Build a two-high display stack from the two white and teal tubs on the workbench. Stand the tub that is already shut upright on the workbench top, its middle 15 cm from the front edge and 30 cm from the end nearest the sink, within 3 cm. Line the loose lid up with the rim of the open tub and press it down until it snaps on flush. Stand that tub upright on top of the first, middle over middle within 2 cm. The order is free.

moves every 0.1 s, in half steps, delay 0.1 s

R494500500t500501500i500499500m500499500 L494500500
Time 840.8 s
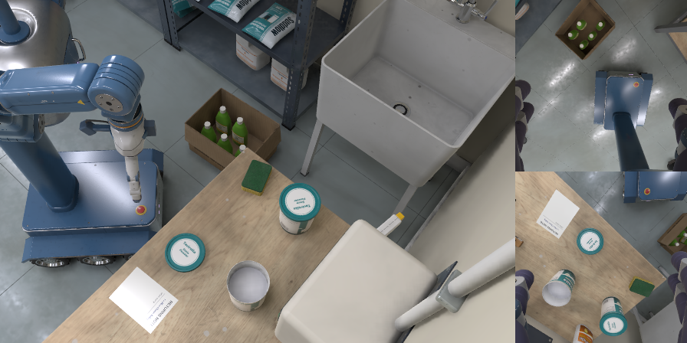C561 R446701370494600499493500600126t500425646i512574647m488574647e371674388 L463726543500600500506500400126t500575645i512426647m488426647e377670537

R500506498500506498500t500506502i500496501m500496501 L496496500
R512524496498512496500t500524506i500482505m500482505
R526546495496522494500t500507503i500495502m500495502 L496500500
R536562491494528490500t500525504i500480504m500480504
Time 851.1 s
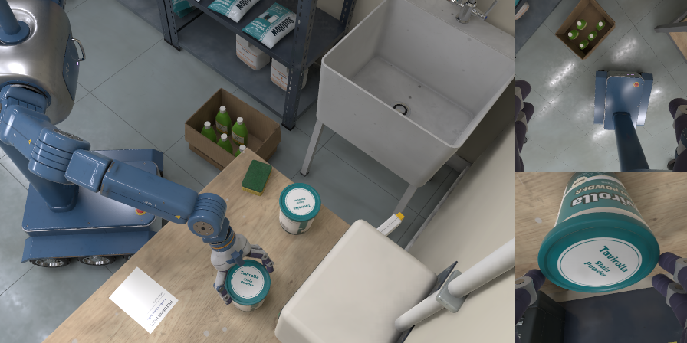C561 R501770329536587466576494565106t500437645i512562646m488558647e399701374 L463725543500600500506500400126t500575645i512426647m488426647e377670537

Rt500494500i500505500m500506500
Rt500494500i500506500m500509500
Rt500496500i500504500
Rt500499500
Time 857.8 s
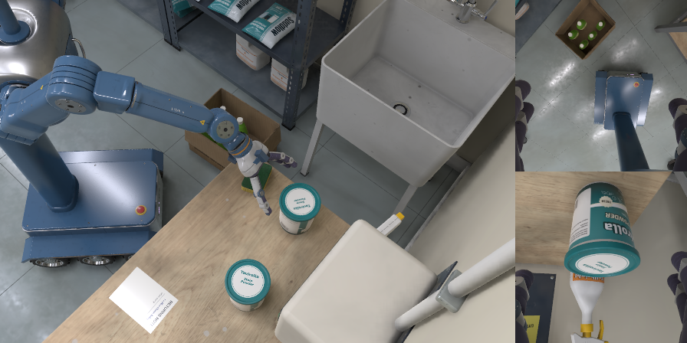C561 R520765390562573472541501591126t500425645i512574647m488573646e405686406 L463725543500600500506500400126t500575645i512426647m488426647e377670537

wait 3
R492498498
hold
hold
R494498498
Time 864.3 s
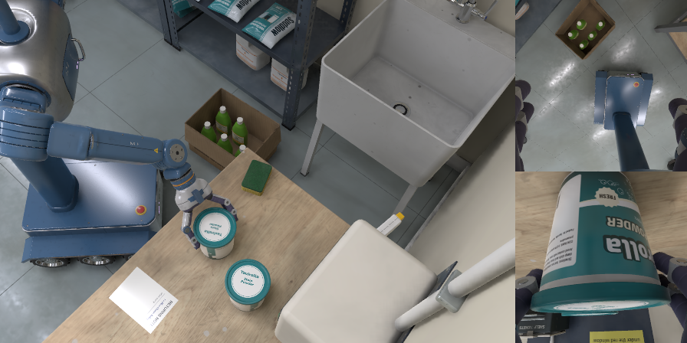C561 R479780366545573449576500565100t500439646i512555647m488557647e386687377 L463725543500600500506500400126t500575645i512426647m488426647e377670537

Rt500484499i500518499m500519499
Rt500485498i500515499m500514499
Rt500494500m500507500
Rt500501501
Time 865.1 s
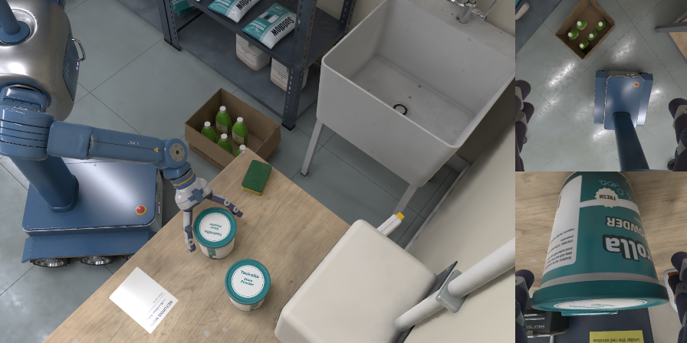C561 R478778367545573449576500565126t500425645i512574646m488573647e385686378 L464726543500600500506500400126t500575645i512426647m488426647e377670537

R463448531
R472446517500496502500
R492448492502488504500
R517456456506480508500
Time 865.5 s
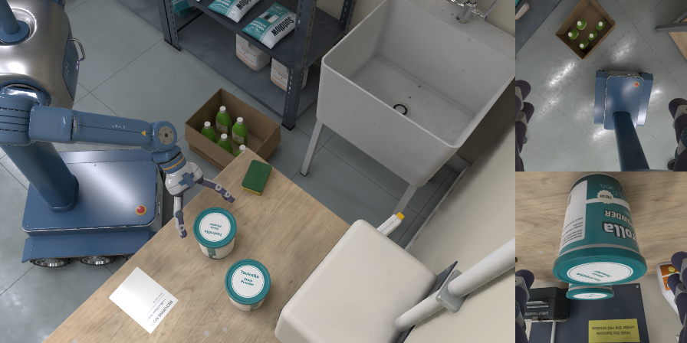C561 R474767372546574450573501568126t500425645i512574646m488573647e377681379 L463725543500600500506500400126t500575645i512426647m488426647e377670537

R538468423508472510500
R544480401508466510500 L496498496
R540484391508464510500
R526488392506466510500
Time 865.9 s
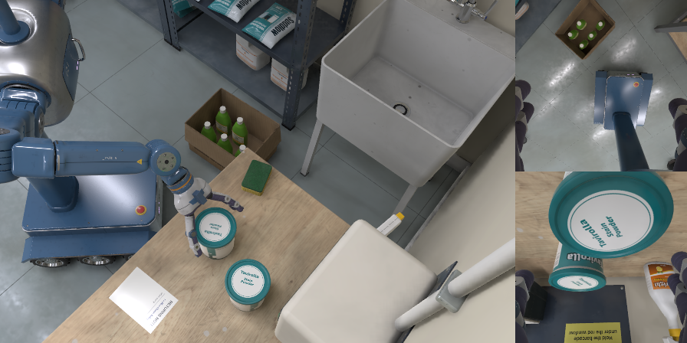C561 R484763355550580466556501583126t500425645i512574646m488573647e373693364 L463725543500600500506500400126t500575645i512426647m488426647e377670537

R516490394506466510500
R504494410504472508500
R497494430502478504500
R491496458500486502500
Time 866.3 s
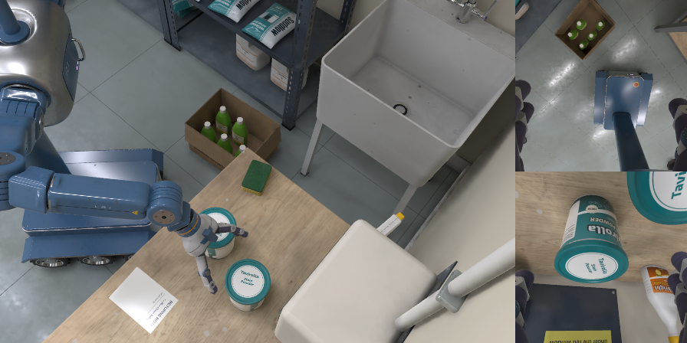C561 R489762337551584480538499593126t500425645i512574646m488573647e374701358 L463725543500600500506500400126t500575645i512426647m488426647e377670537

R488498482
hold
hold
hold
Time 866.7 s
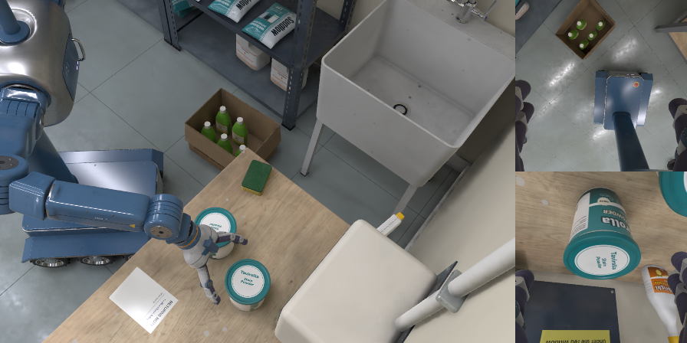C561 R489762334551584481535500594126t500425645i512574646m488573647e375702358 L463725543500600500506500400126t500575645i512426647m488426647e377670537

hold
hold
R486502500
hold
hold
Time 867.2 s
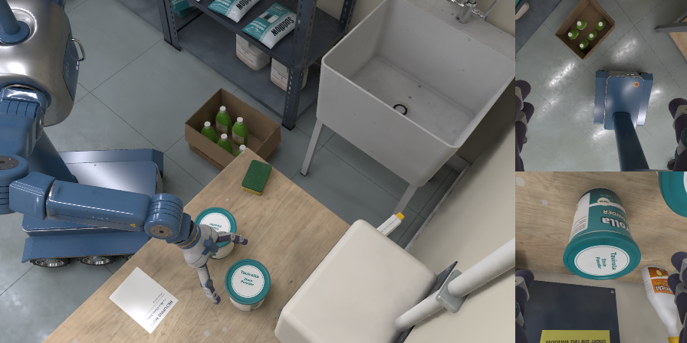C561 R489762334551584481535500594126t500425645i512574646m488573647e375702358 L463725543500600500506500400126t500575645i512426647m488426647e377670537

hold
R496516498
R506532494
R514544490
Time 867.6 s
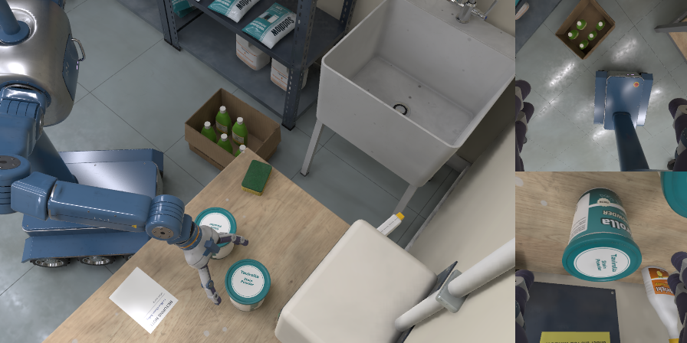C561 R490765334551584481535500594126t500425645i512574646m488573647e377702359 L463725543500600500506500400126t500575645i512426647m488426647e377670537

R516548488
R518548490
R516544490
R512538492
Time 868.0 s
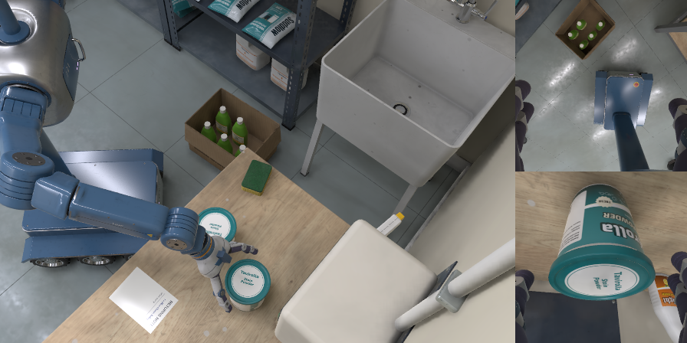C561 R497775332551584481535500594126t500425645i512574646m488573647e386704362 L463725543500600500506500400126t500575645i512426647m488426647e377670537

R508532494
R498518496
hold
R486496500500502500500
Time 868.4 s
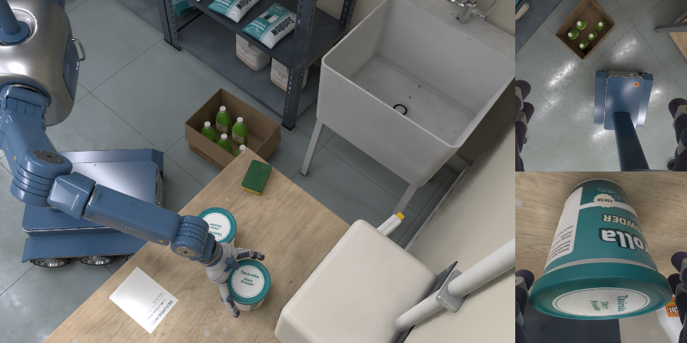C561 R500780331551584481535500594126t500425645i512574646m488573647e391706364 L464725543500600500506500400126t500575645i512426647m488426647e377670537

hold
hold
Rt500506500i500493500m500494500
Rt500512500i500487500m500488500
Rt500512500i500488500m500488500
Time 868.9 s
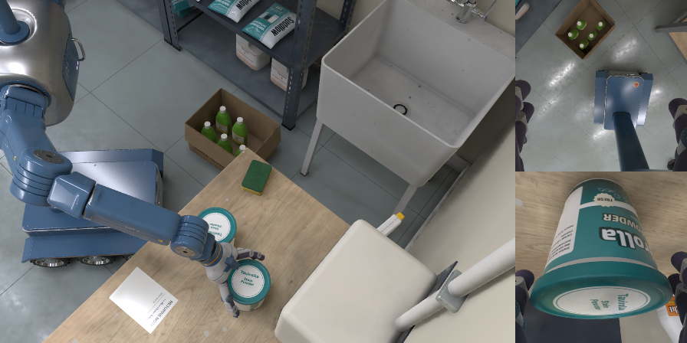C561 R500780331551584481535500594124t500429646i512570647m488570647e391705364 L463725543500600500506500400126t500575645i512426647m488426647e377670537

Rt500510500i500488500m500489500
Rt500507500i500489500m500489500
Rt500505500i500495500m500501500
Rt500501500i500495500
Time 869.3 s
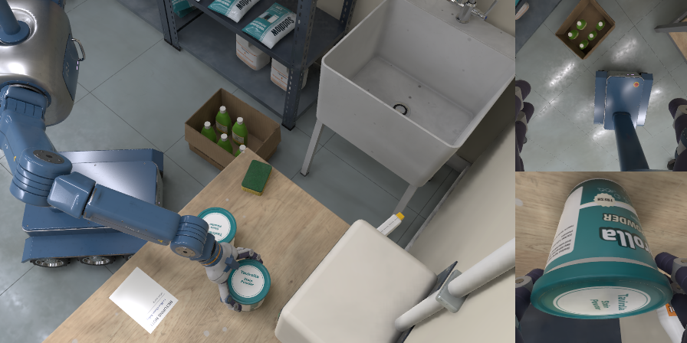C561 R500780331551584481535500594098t500441646i512555647m488557647e391705364 L463725543500600500506500400126t500575645i512426647m488426647e377670537

Rt500499501i500497500m500497500
Rt500504502i500493501m500489501
Rt500511502i500490501m500487501
R488492502t500513502i500491501m500492501
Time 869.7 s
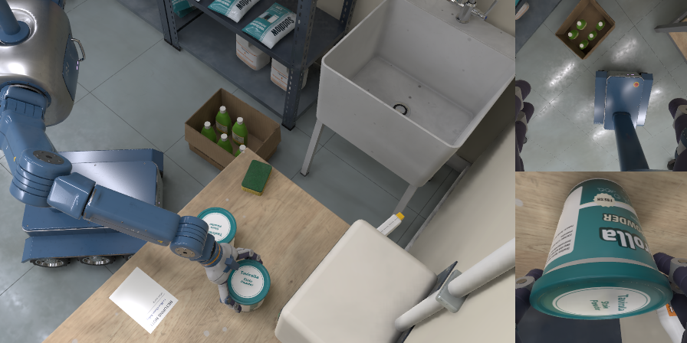C561 R499780330551584481535499594101t500438646i512554646m488557647e391706364 L463725543500600500506500400126t500575645i512426647m488426647e377670537

R486472502t500517501i500488500m500490500
R484444506500506500500t500515501i500487500m500489500
R480412514500516500500t500513501
R473388525500526500500i500485500m500487501
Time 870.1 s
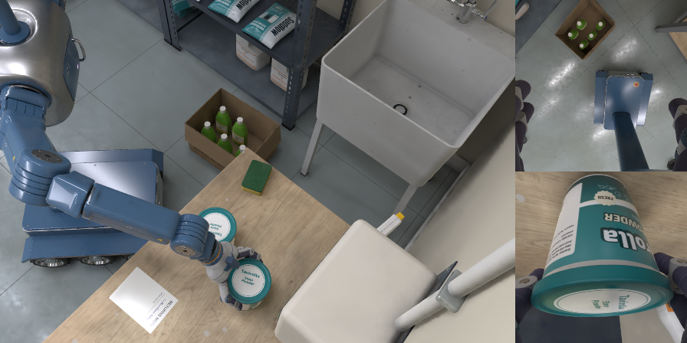C561 R500774331550584480538499593096t500442646i512554647m488557646e389702365 L464726542500600500506500400126t500575645i512426647m488426647e377670537

R469380533498532500500
R469386537498536500500
R467402545500540502500
R461418555500542502500
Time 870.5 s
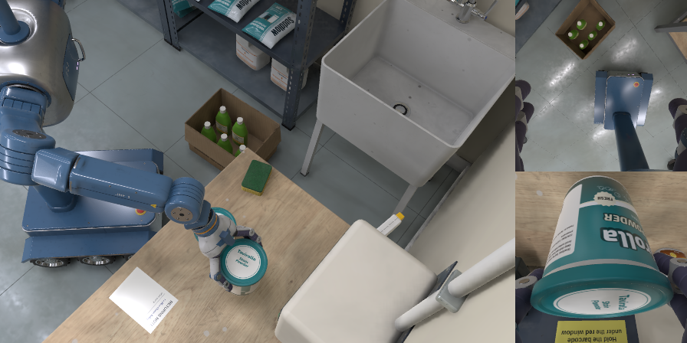C561 R496751337545584468558500582096t500441646i512554646m488556646e385690373 L463725543500600500506500400126t500575645i512426647m488426647e377670537

R451448573500540500500
R442468589500538500500
R440486595500536500500
R442492591502536500500
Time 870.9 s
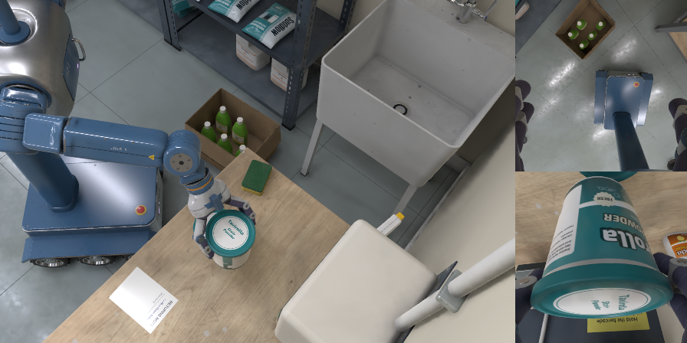C561 R487742352534584457578500563096t500441646i512554646m488556646e381680383 L464725543500600500506500400126t500575645i512426647m488426647e377670537

R455498571502528500500
R467500547502518502500
R480498524502510502500
R488496506502504500500
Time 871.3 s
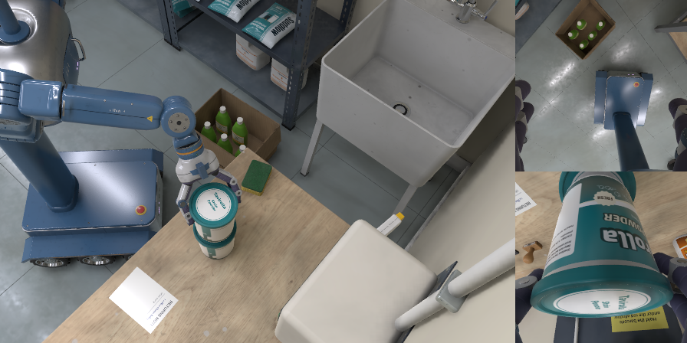C561 R480742366526584452587500548096t500441646i512554646m488556646e379675391 L464726543500600500506500400126t500575645i512426647m488426647e377670537

R492496498
R492496498
hold
hold
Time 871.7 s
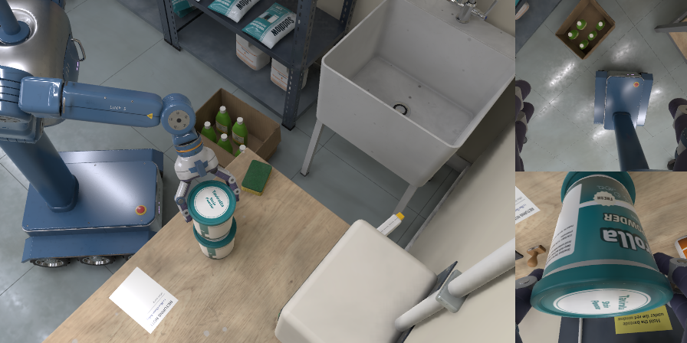C561 R479742366526584452588500548096t500441646i512554646m488556646e379675391 L464725543500600500506500400126t500575645i512426647m488426647e377670537

R492508502
R492522502
R492524502
R494516500
